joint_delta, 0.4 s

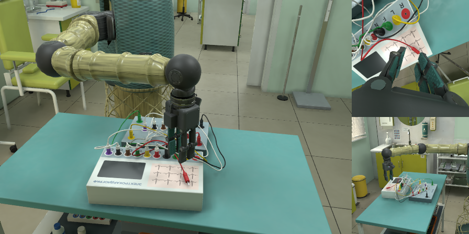R joints 91 19 97 67 88 97 -66, 921 -24 170, 0 0 -100, 91 41 0, 34. Torso joints 586. Camera 1601 -225 664, -85 23 -48, 25 97 2

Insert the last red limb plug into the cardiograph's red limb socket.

R508498483507512489091500 T493
